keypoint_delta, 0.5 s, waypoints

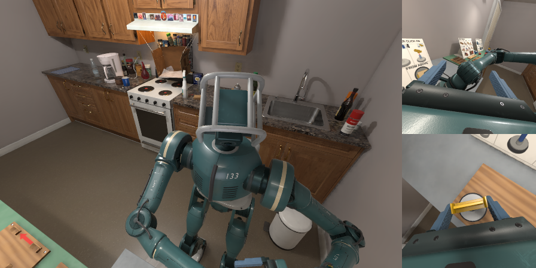R 99 772 1, 24 82 -52, -91 1 -41, 75. L 112 560 103, -100 3 -4, -4 0 100, 101. Base. Camera 1698, 1 59 81, 100 -1 0

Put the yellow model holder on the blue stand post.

R501499501489500495508499503 L499499500501500500501500500 B500500500
